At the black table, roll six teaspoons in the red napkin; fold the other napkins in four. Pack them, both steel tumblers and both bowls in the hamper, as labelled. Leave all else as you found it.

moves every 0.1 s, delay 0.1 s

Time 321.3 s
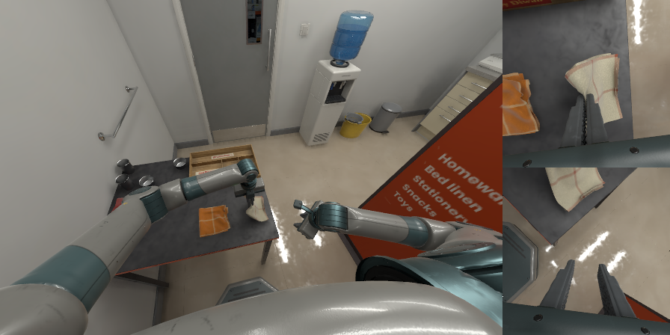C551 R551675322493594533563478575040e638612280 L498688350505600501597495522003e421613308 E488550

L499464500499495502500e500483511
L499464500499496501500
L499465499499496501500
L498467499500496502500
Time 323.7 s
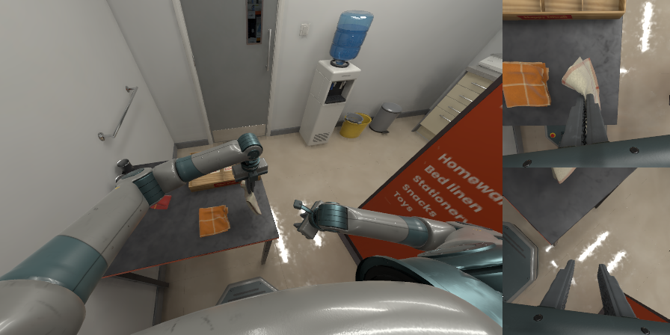C551 R551676322493594533563478575040e638612280 L498660350500600500594500534003e420602316 E488550

hold
hold
hold
B500500499
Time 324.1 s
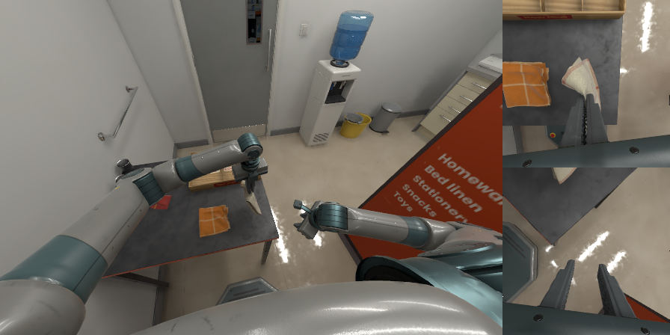C551 R551676322493594533563478575040e638612280 L498660350500600500594500534003e420602316 E488550

B504504496
B513512491
B524523485
B533531479
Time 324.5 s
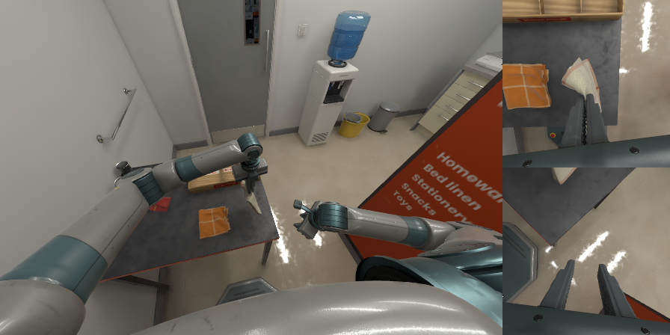C550 R550676323493594534563478575040e637613282 L497660351500600501594500534003e419602316 E488550

B541538475
B546542472
B548544470
B547543470
